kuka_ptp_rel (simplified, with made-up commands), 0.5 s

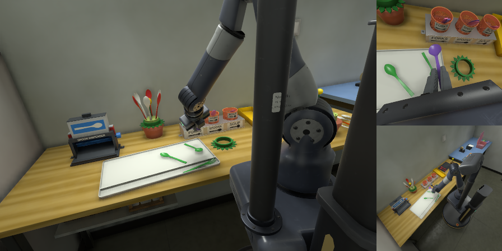R joints -59 29 115 -71 39 88, 375 263 134, 66 -6 -75, 34 -86 37, 9. Torso joints 468. Base. Camera -375 298 468, 92 0 -39, -4 -99 -9

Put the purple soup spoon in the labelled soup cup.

PTP_REL {A1 20.24, A2 -6.18, A3 -7.62, A4 28.36, A5 5.13, A6 -38.77}
GRIP(7.4)
